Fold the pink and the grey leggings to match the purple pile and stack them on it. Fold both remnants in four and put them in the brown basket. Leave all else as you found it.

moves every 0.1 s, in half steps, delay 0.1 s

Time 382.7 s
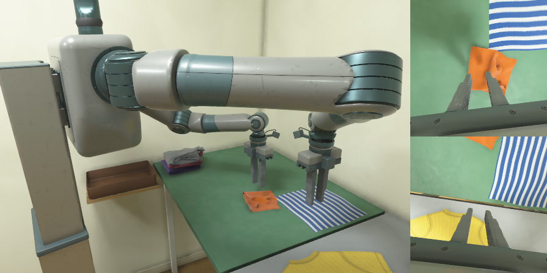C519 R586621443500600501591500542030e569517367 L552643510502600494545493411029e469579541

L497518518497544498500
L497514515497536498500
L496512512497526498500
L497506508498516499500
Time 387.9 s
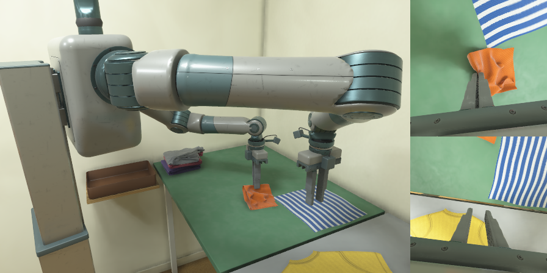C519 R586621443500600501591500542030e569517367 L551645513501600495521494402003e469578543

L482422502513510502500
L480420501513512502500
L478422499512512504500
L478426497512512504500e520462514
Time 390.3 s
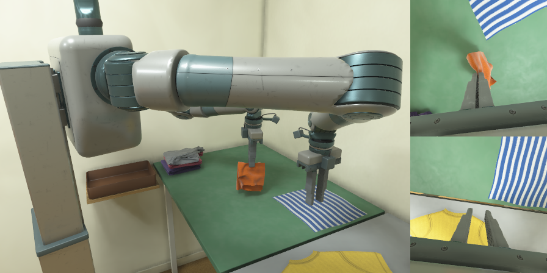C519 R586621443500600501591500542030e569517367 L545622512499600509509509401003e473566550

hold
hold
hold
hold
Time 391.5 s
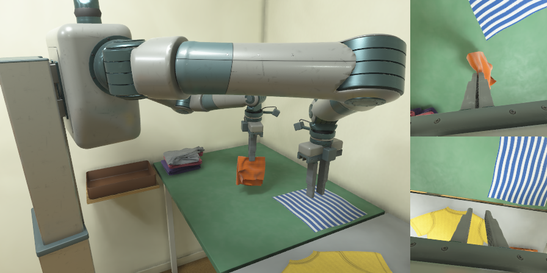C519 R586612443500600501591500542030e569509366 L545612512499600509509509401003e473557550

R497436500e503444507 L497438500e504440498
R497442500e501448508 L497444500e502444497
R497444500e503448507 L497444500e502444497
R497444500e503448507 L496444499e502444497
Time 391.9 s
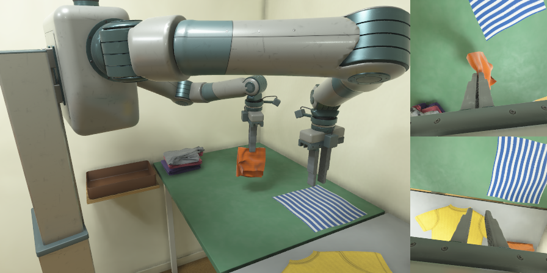C519 R586602443500600500591500542030e569500366 L545603512499600509509509401003e473548550

R497450500e503450510 L496450499e501446496
R497464500e502462511 L496464499e501458496
hold
hold
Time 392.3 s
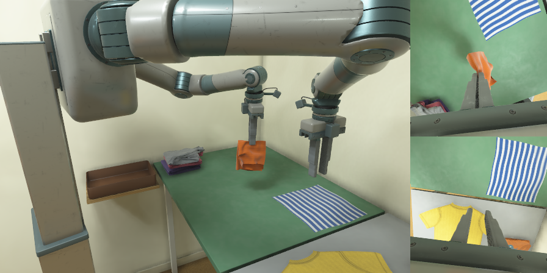C519 R586596443500600500591500542030e569493367 L545597512499600509509509401003e473541550

L499496502
hold
hold
hold
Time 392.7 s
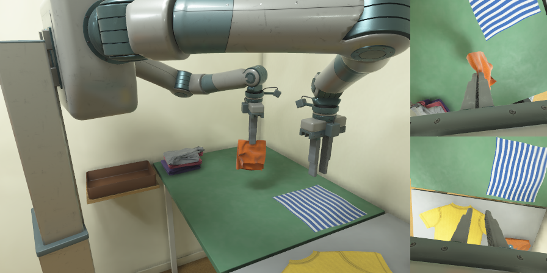C519 R586596443500600501591500542030e569492367 L545597512499600509509509401003e473541550

hold
B500500503
B499499509
B498498519
B497497529
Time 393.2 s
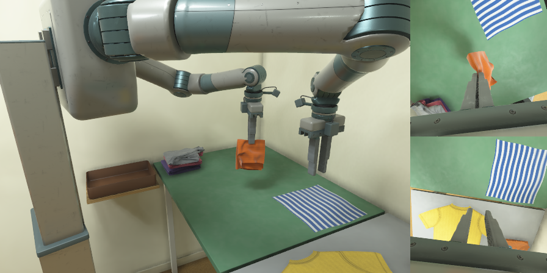C519 R586596446500600501589500545030e571492370 L543597515499600509512509401003e470541551

B497496538
B496495547
B495495555
B494494562
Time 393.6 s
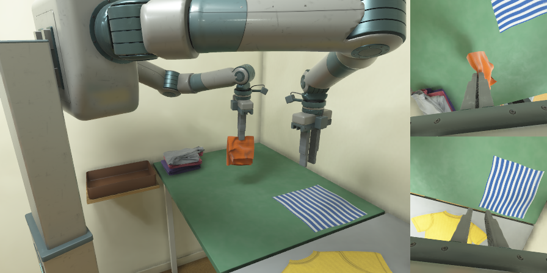C519 R582596466500600501583500556030e578492389 L531597528498600508525509403003e454541554

B494493568
B494493574
B493492578
B493492582
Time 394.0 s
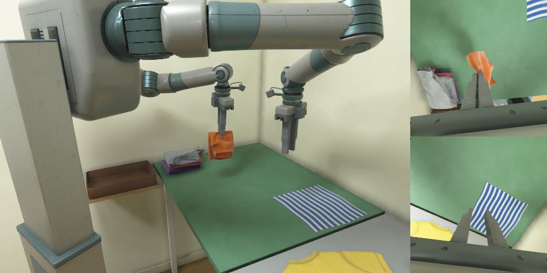C519 R572596496500600500569500572030e583492419 L509597546496600508544509411003e428541555

B492491584
B493492584
B493492584
L497498498 B493492583
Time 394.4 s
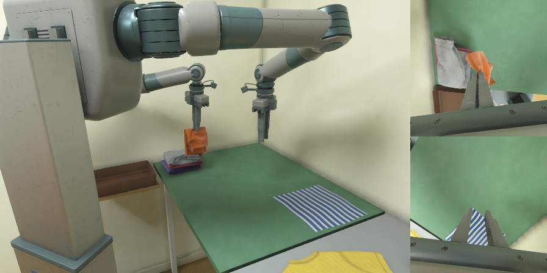C519 R552596527500600500549500587030e582492456 L479596560494600507565509424003e398541550

B492492580
B493492576
B494493571
B494493566
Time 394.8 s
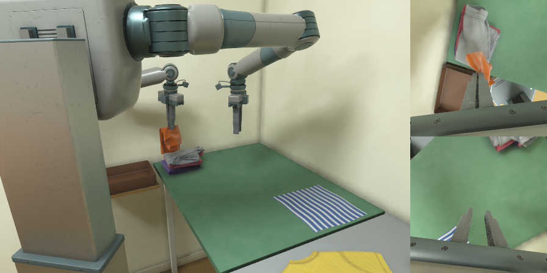C519 R527596551500600500529500596030e573492488 L448597567493600505580509440003e372541538

B495494559
B496495551
B496496543
B497497534
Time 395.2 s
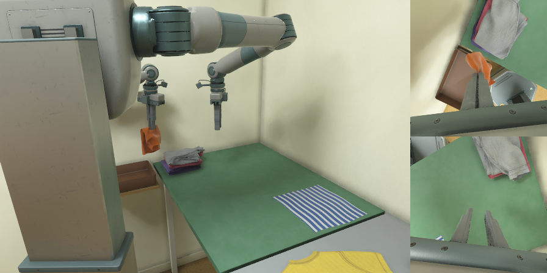C519 R508596564500600500514500599030e562492508 L428597567492600504588509453003e357541527

B498497524
B499498514
hold
hold
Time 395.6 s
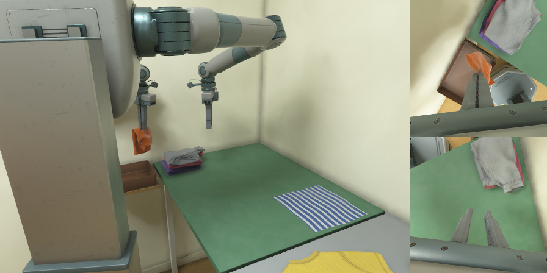C519 R501596567500600500509500600030e558492514 L421597567492600504590509458003e352541523

hold
hold
hold
hold
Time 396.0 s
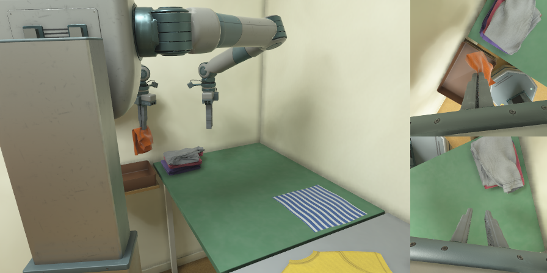C519 R501596567500600500509500600030e559492514 L421597567492600504590509458003e352541523

hold
hold
hold
hold
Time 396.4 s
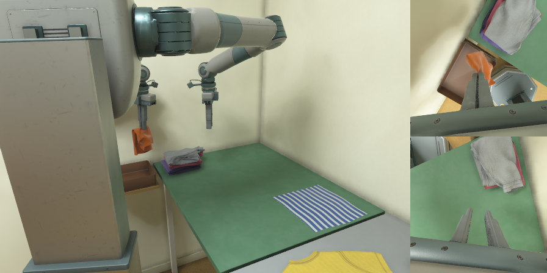C519 R501596567499600500509500600030e559492514 L421597567492600504590509458003e352541523

hold
hold
hold
hold
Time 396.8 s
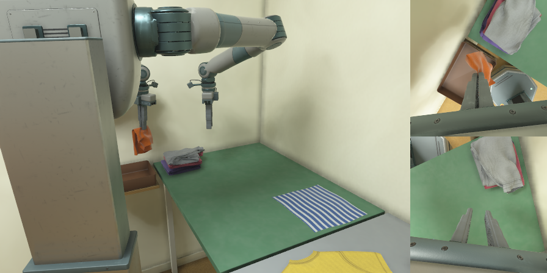C519 R501596567500600500509500600030e559492514 L421597567492600504590509458003e352541523

hold
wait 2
L492502497503506502500
L485508497505512503500
L477518498509522509500
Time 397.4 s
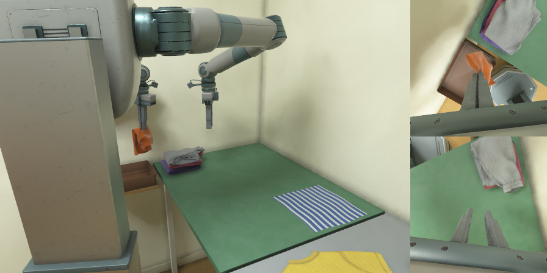C519 R502596567500600500509500600030e559492514 L421597567492600504590509457003e352541523

L470526498510528510500
L466532500512534514500
L463536504512536514500
L465540505512536514500
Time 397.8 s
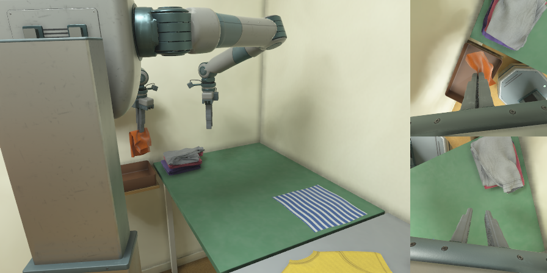C519 R501596567499600500509500600030e559492514 L417601567487599512581517444003e348542522

L465544508512536514500
L467548509515536513500
L467550509515536513500
L470552511514534512500
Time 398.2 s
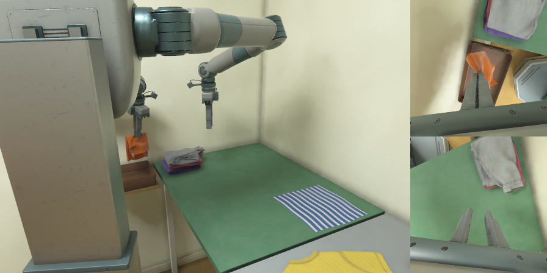C519 R501596567499600500509500600030e559492514 L411608568483596521568527431003e343543521

L471556514510532510500
L469562517509530509500
L470566518509528509500
L473566518509526509500
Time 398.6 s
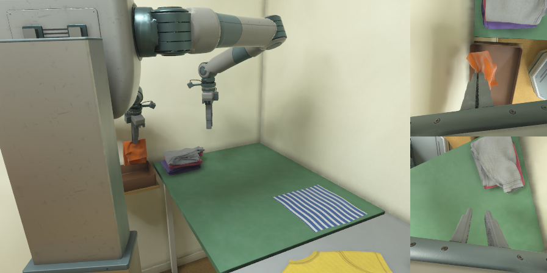C519 R501596567500600500509500600030e559492514 L407618571482594530553534423003e340545519

L477562518507524507500
L481552516505520506500e495508494
L486540512505516503500
L490526508
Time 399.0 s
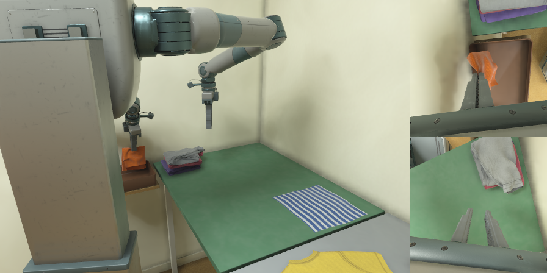C519 R501596567500600500509500600030e559492514 L404627574482592535542539418003e339547517

L493512503503506502500
L496502499502504501500
L498498499
hold
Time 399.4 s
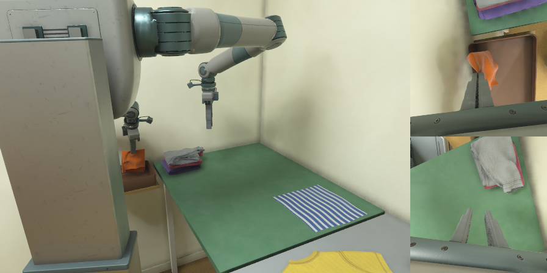C519 R501596567500600500509500600030e559492514 L403630575483591537538541417003e338548517

hold
hold
hold
hold
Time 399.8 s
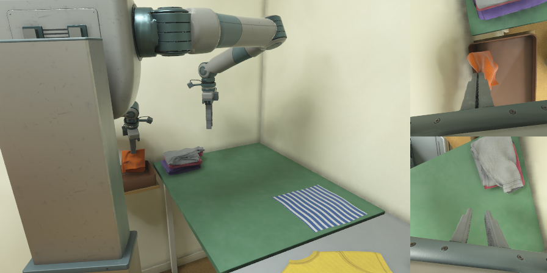C519 R501596567500600500509500600030e559492514 L403630575483591537538541417003e338548517

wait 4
L498510496
L498522496502500501500
L497538493
L497548490504500501500
L503552482506500502500
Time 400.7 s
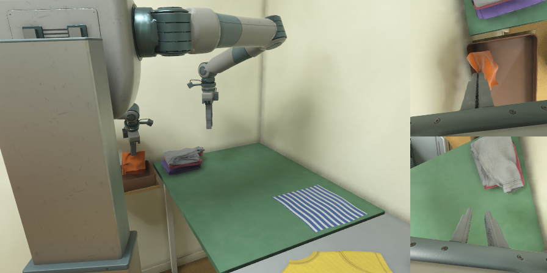C519 R501596567500600500509500600030e559492514 L403635574482591537538541417003e340550516

L507550473508500503500
L514548463
L517546458506500502500
L517542458
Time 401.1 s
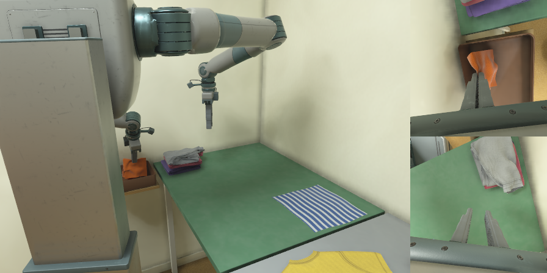C519 R501596567500600500509500600030e559492514 L405643570481590540538544419003e342555513

L516540460
L512532469
L507524476
L503514485
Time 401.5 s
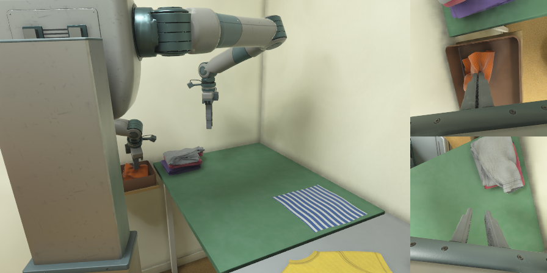C519 R501596567500600500509500600030e559492514 L407649565481589541538545419003e344560510

hold
hold
L500500497
hold
hold
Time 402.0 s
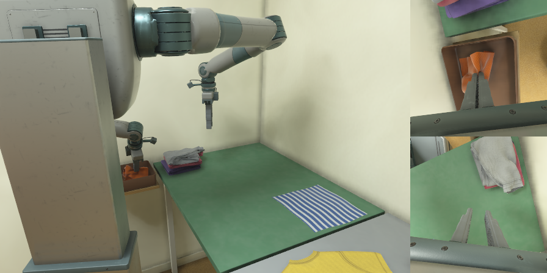C519 R501596567500600500509500600030e558492514 L407650564481589541538545419003e345560509

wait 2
L495486504498500499500e499488509
L493474510498498496500e492480514
L490456518496496495500
L488446521493494493500
